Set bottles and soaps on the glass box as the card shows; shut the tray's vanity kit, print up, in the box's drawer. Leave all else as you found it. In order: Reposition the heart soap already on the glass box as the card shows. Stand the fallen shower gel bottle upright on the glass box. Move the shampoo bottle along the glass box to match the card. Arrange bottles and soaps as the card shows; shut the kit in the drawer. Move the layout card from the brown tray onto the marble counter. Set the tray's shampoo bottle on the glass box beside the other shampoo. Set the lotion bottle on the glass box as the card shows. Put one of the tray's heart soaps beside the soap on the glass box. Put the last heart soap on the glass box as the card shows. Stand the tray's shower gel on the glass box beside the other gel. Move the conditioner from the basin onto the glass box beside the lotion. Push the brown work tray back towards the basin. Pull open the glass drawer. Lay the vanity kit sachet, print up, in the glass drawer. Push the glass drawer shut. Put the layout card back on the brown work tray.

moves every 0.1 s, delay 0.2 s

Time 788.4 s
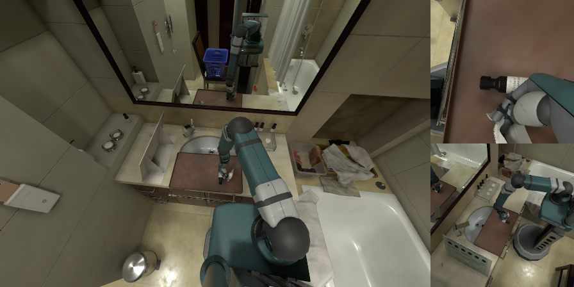C555 R521735340554557437446580526000t512571613i520550621m505543618e522602334 E508555

R492496497500507497500
R493497498501508496500i500488494
R493498500501509496500t507507496i500490496m500505503
R494498501501509496500t506501500i500495498m500507504
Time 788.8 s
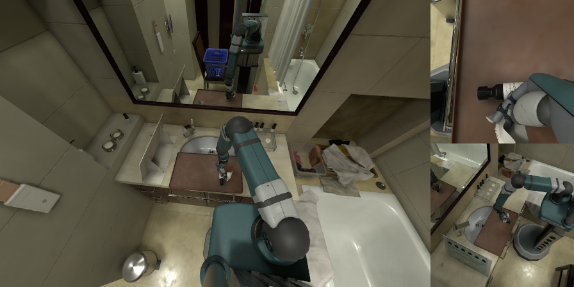C555 R519734339550555433452582532000t512572613i520549621m505542617e520601334 E508555

R495499501502509497500
R495500501502509497500i499494497
R495500501502509497500t505502499i499493497m500506503
R495501501502509497500t505503499m500505503
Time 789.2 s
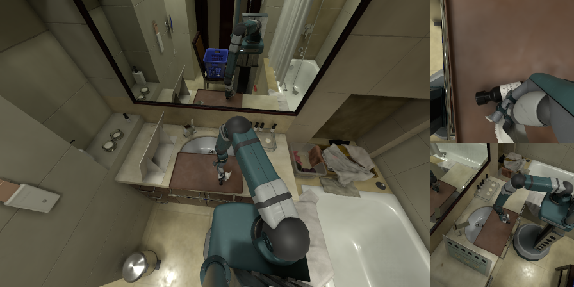C555 R516733339544554428461583539000t513572613i521549621m505543618e519600333 E508555

R495501501502509497500t505503498i499492497
R495500501502509497500t505504498i499492496
R495500501502509497500t505505497i499491496
R496500501502508497500m500504502
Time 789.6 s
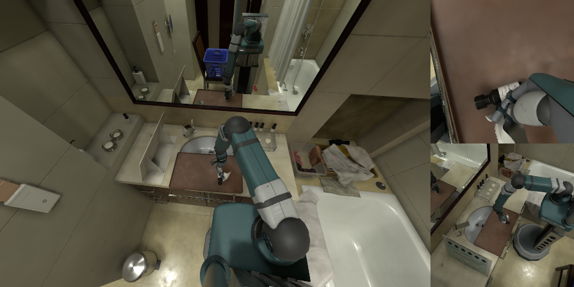C555 R514733339536555425471584546000t513572613i521549621m505543618e519600333 E508555

R498501501501505498500t505506496
Ri498491496
Rt505507495i498490495
R500500500500500500500m500503502
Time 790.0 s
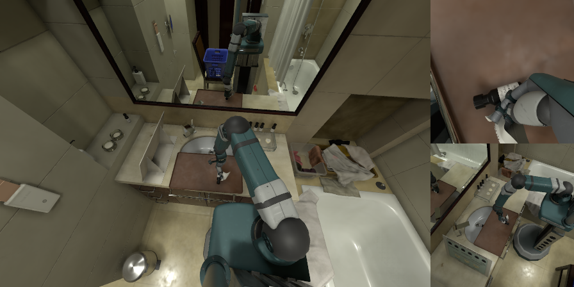C555 R512733339532555423477584550000t513572613i521549621m505543618e518600333 E508555

Rt505505497i499491496m500504503
Rt505499501i500496498m500507504
Rt504492505i500500501m500509505
hold
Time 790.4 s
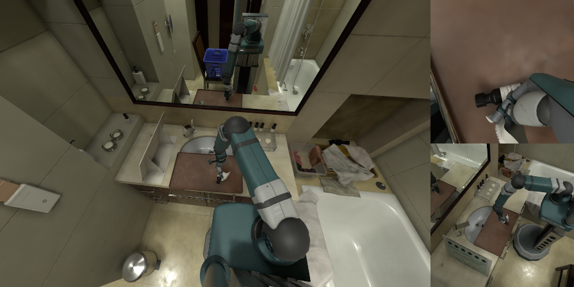C555 R512733339532555423477584550000t512572613i520549621m505543618e518600333 E508555

hold
hold
Ri499499499
hold
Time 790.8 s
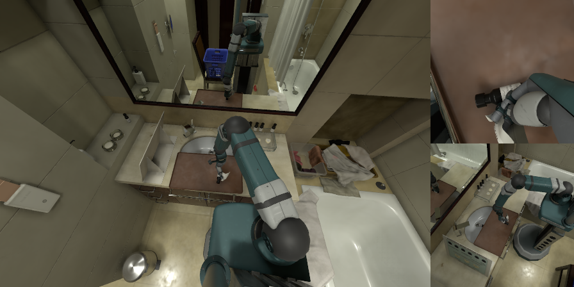C555 R512733339532555423477584550000t513571613i521550623m505543619e518600333 E508555

hold
hold
hold
hold
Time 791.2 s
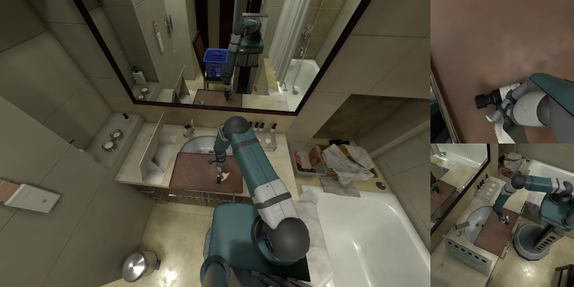C555 R512733340532555423477583550000t513571613i521550622m505543619e518600333 E508555

hold
hold
R497500502500504498500
R494499503501508497500
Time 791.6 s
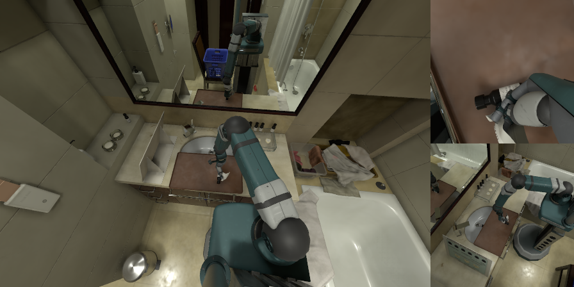C555 R512733340532555423477583550000t513571613i521550622m505543619e518600333 E508555

R493499504501510497500t503494504i499498499
R493498504501510496500
R494499504501510496500t503492505i499499500
R493499504502510497500
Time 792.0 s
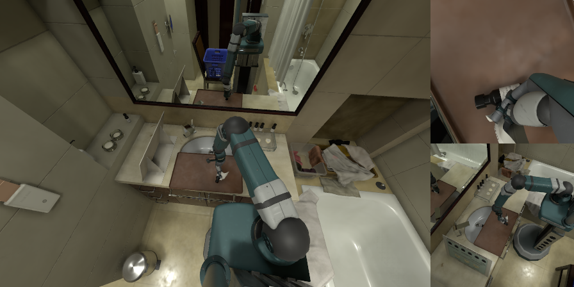C555 R509733341524555420488584553000t513571613i521550622m505543619e517600333 E508555

R493499504502510497500
R493498504502510497500
R494499504501510496500
R493499504501510496500
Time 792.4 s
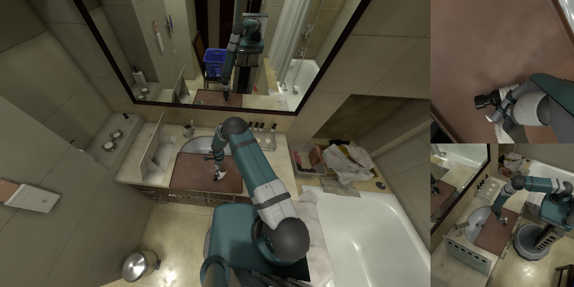C555 R506732343514556418502582557000t513571613i521550622m505543619e516600332 E508555

R493499504501510496500t503493504
R493499504502510497500t503494504i499498499
R494500504502510497500t503495504m500508504
R494501504502510497500t503495503i499497498
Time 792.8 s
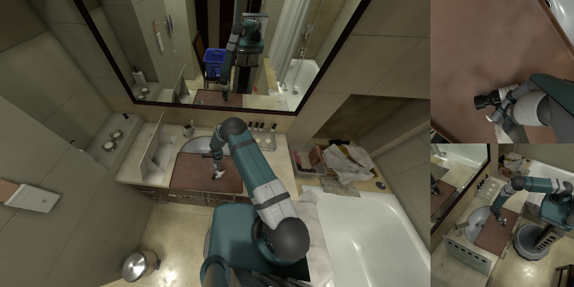C555 R503732344506557418513581557000t513571613i521550622m505543619e515600332 E508555

R493501504501510496500t504496502
R493500505501510496500t504497502i499496498m500507503
R493500505502510497500
R493500504502510497500
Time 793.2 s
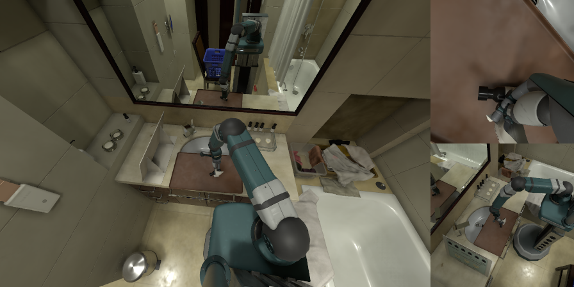C555 R500732346497558419526579556000t514571613i521550621m505543619e514601332 E508555

R493500504501510497500t504498501i499496498
R494500504501509497500t504499501i499495498m500506503
R496500503501506498500
R499500501t504500500i499495498
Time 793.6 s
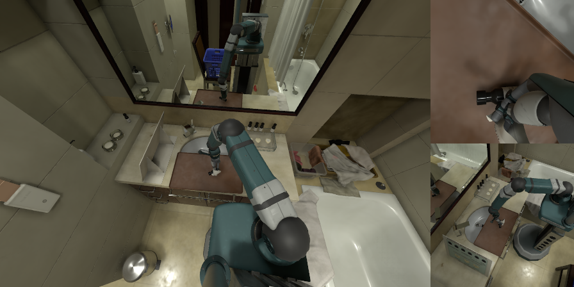C555 R497732348488560421537576553000t514572613i522549621m505543618e513602331 E508555

Ri498494498
Rt504501499i498494497
Rt504502499i498493497m500505503
R500500500
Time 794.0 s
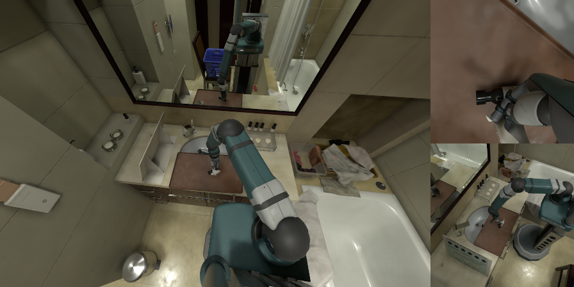C555 R496732348487561422539576552000t514572613i521549622m505543618e513602331 E508555

Rt504503499
Rt505504498i499492496
hold
Rt505505497i499491496m500504503
